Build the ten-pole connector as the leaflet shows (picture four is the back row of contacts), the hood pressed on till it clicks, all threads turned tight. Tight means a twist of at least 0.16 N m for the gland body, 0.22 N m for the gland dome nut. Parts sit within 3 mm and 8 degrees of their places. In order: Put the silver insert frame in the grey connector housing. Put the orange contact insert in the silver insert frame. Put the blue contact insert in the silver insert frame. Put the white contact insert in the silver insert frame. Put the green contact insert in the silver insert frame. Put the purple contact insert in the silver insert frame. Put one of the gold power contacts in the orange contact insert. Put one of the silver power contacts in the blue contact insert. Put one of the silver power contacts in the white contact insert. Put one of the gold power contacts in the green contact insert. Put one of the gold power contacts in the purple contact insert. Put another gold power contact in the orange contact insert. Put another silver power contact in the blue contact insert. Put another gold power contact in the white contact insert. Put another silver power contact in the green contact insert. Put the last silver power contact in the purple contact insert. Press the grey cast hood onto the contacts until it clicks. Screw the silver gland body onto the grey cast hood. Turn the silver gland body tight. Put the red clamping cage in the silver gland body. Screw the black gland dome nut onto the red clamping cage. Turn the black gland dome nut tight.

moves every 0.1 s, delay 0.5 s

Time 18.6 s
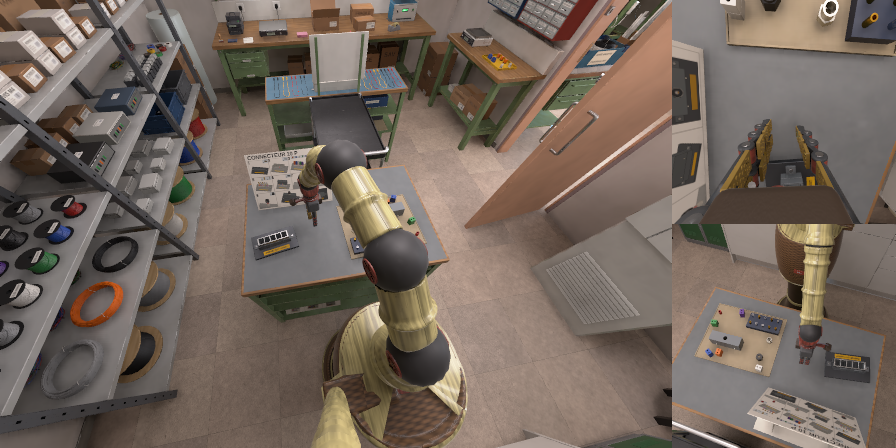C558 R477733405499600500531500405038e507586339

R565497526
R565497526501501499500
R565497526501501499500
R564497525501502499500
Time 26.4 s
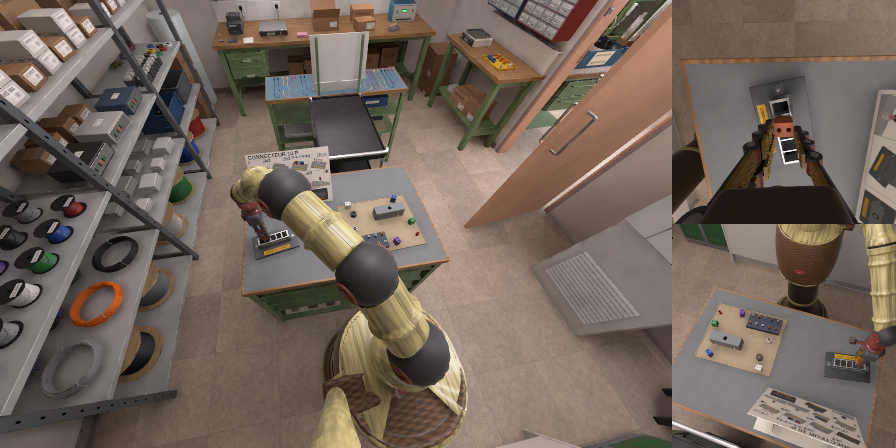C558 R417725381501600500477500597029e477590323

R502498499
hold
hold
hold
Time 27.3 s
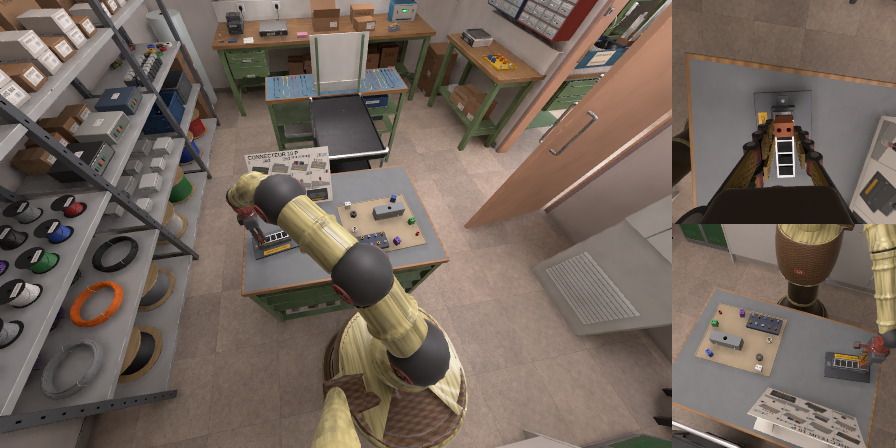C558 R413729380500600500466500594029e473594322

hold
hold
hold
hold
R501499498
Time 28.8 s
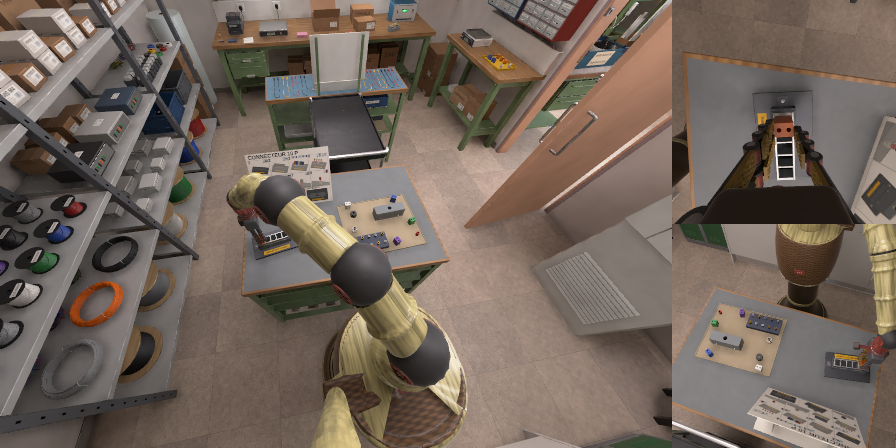C558 R413731380500600500466500594029e473595322

R501504499
R501510499
R501513499
R501509500500500500510
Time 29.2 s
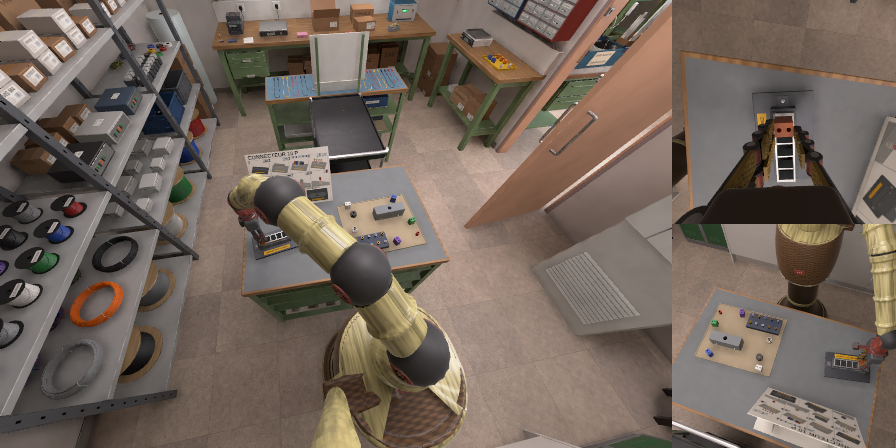C558 R413732380500600500466500594029e473596323

R502504499500500500509
hold
hold
hold
hold
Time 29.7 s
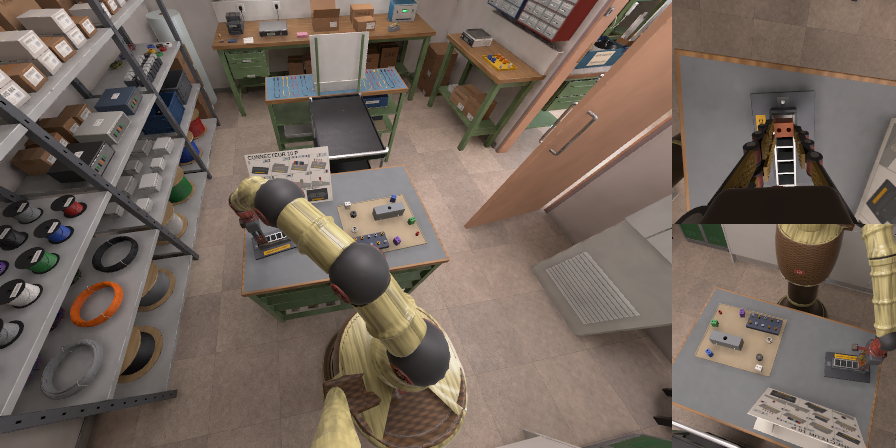C558 R413735380500600500466500594029e472598324

hold
R501497499
hold
hold
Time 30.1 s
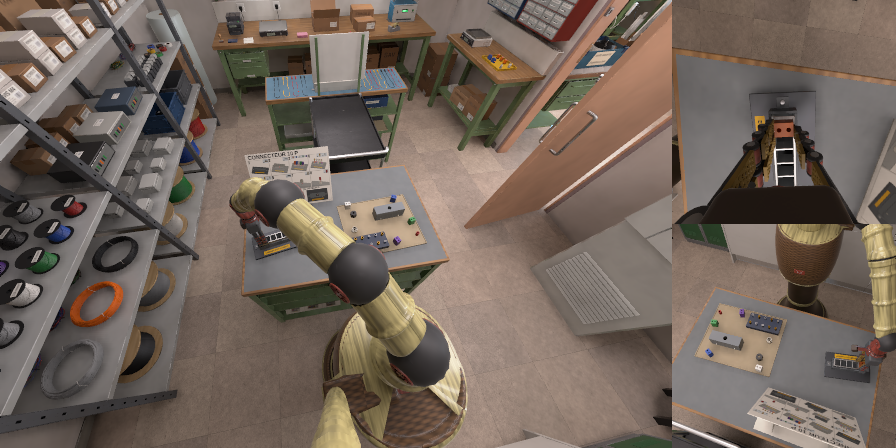C558 R413737380500600500466500594031e472599324

hold
R502491499
R504484500500501500500
R513477504500507500500
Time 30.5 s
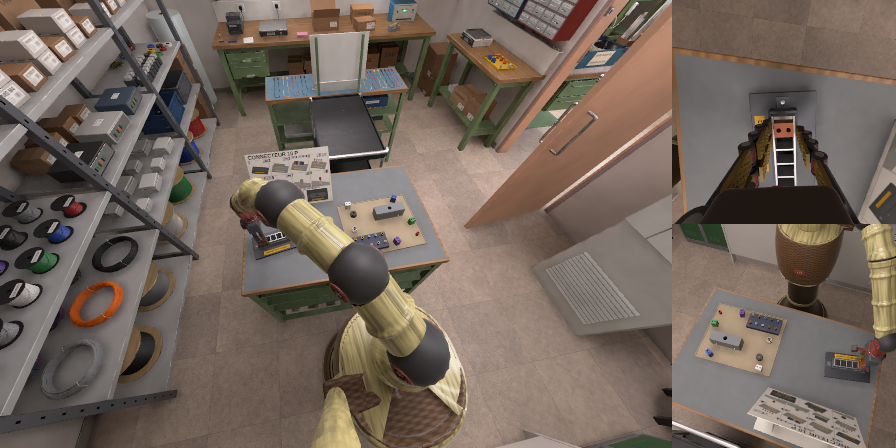C558 R413737380500600500466500594038e472600324

R525476509500513500504
R541482516500518500500
R554491522500521500500
R562498526500523500500
R564499527500523500500
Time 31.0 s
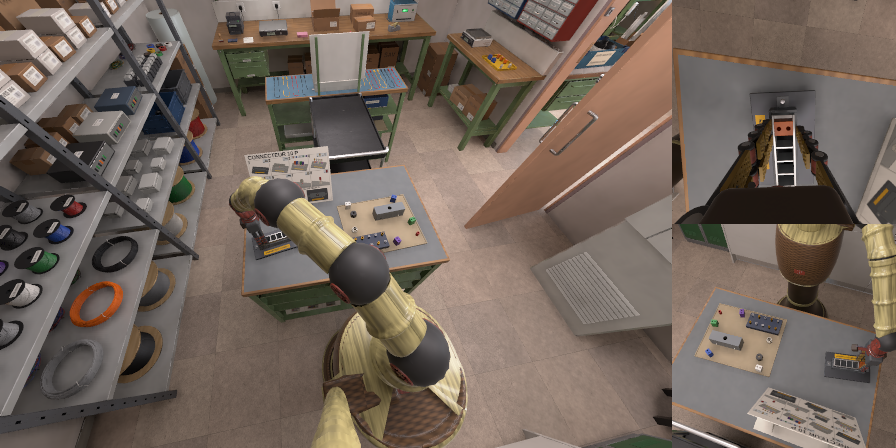C558 R413734380500600500467500594038e473597323

R565500526500523499500
R565500526500523499500
R565500526500523499500
R566501526500523499500
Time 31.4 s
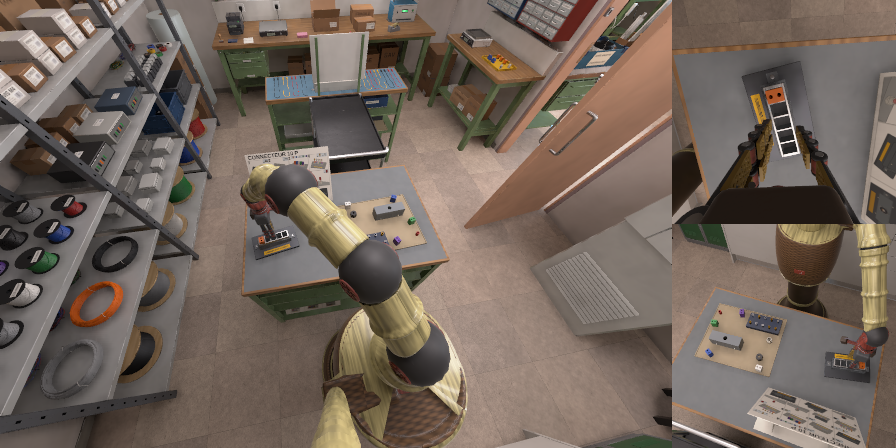C558 R428728386500600500489500599039e481589326

R565500526501523499500
R565500527501523499500
R565500527501523499500
R565501526500523499500
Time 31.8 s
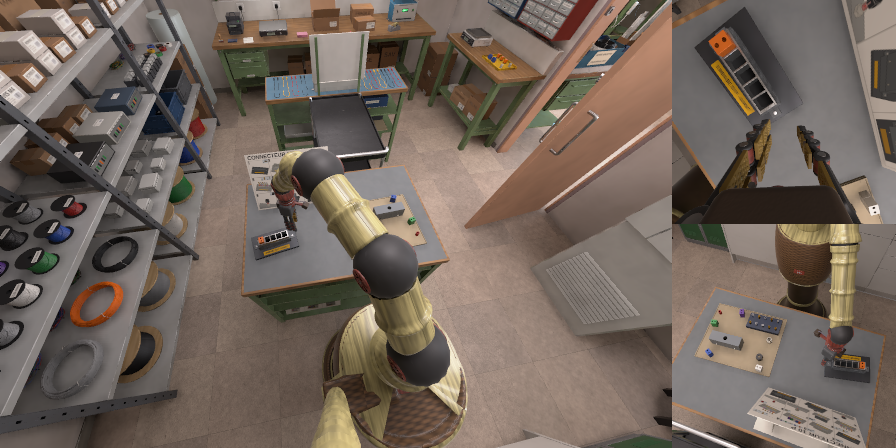C558 R453729397500600500522500598042e495586333

R564500527500523500500
R565500527501523500500
R566500527501523499500
R565501526500523499500
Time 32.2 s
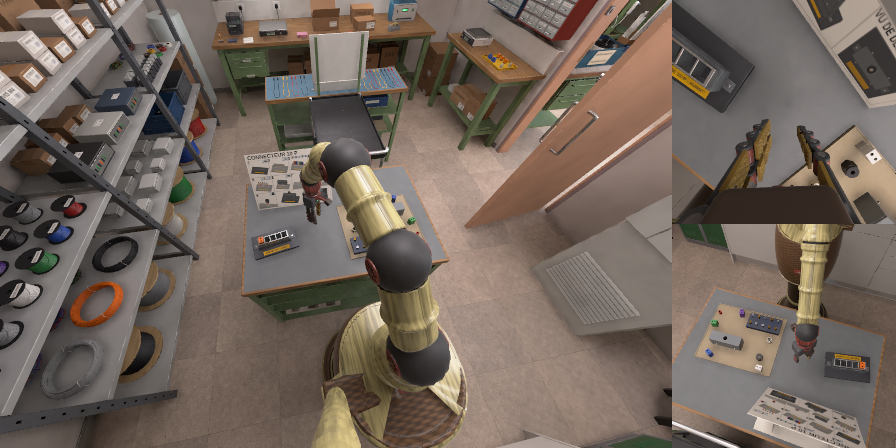C558 R480730407500600500552500585042e509585339

R564500526500522499500
R565501526500522499500
R565500527501523499500
R565500526501523499500
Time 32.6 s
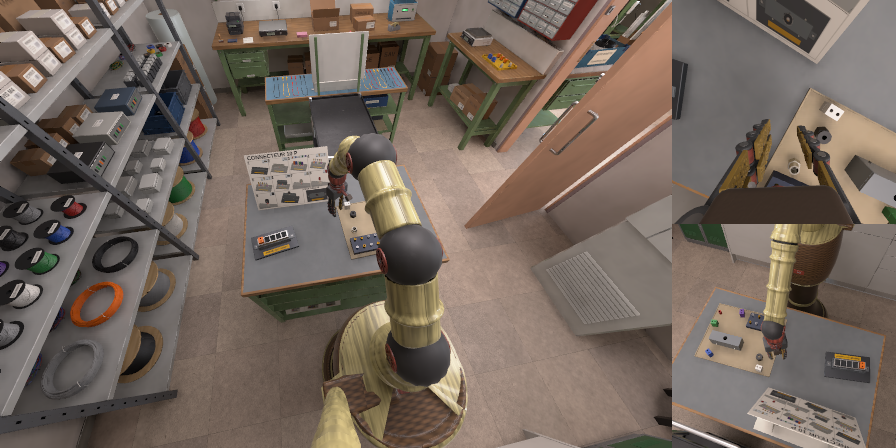C558 R509731420499600500580501560042e527588346

R564501526501523499500
R563501526501523499500
R561501525501523499500
R556500523500523499500
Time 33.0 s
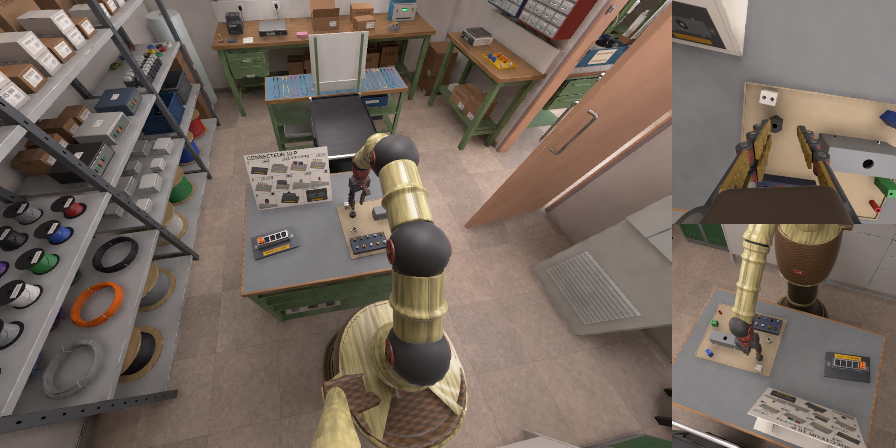C558 R532732429500600499593501536042e537592350

R547501519500521499500
R537504515501519499500
R526507510501514499500
R517508506501510499500
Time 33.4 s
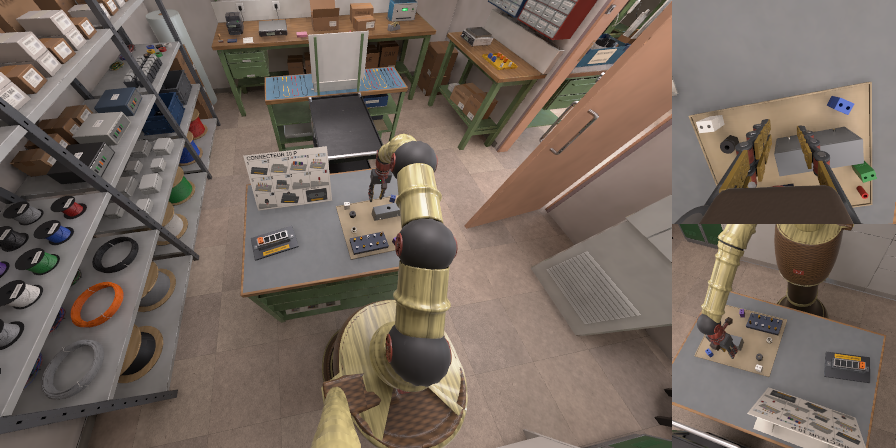C558 R558733440500600500600500503042e552601355

R508506502
R502503500
R499499499501500500500
hold
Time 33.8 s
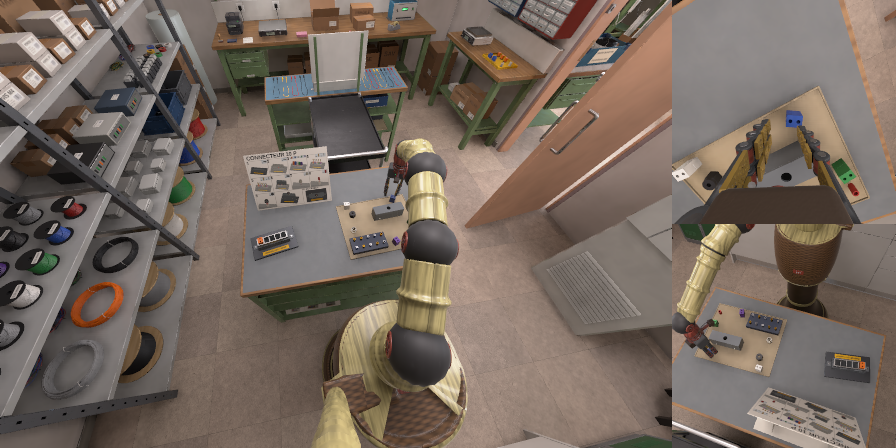C558 R578734448500600499596500473042e562612358

R499498498
hold
hold
hold
